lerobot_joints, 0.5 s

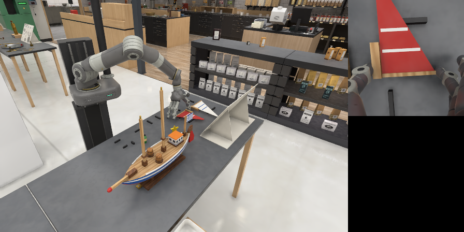R joints -32 61 51 99 119 -65 38, 337 539 24, 27 5 -96, 19 -98 0, 122, tips 0 -75 176, 30 105 171, 0 70 179, -30 105 171. Torso joints 816. Base. Camera 1353 -191 776, -71 46 -53, 54 84 1
{"j1.pos": -32.3, "j2.pos": 60.5, "j3.pos": 50.6, "j4.pos": 99.1, "j5.pos": 119.4, "j6.pos": -65.3, "j7.pos": 38.1, "grip.pos": 80, "thumb_x.pos": 0.0, "thumb_y.pos": -74.8, "thumb_z.pos": 176.5, "index_x.pos": 30.3, "index_y.pos": 105.0, "index_z.pos": 171.4, "middle_x.pos": 0.0, "middle_y.pos": 70.0, "middle_z.pos": 178.5, "ring_x.pos": -30.3, "ring_y.pos": 104.9, "ring_z.pos": 171.3, "t1.pos": 815.7, "forward.pos": 0.0, "left.pos": 0.0, "turn_left.pos": 0.0}

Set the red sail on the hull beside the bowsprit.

{"j1.pos": -28.2, "j2.pos": 52.5, "j3.pos": 55.2, "j4.pos": 102.6, "j5.pos": 125.0, "j6.pos": -68.3, "j7.pos": 36.2, "grip.pos": 70, "thumb_x.pos": 0.0, "thumb_y.pos": -56.4, "thumb_z.pos": 178.1, "index_x.pos": 30.3, "index_y.pos": 98.0, "index_z.pos": 175.6, "middle_x.pos": 0.0, "middle_y.pos": 39.5, "middle_z.pos": 178.6, "ring_x.pos": -30.3, "ring_y.pos": 98.0, "ring_z.pos": 175.6, "t1.pos": 813.9, "forward.pos": -0.2, "left.pos": 0.0, "turn_left.pos": 0.0}
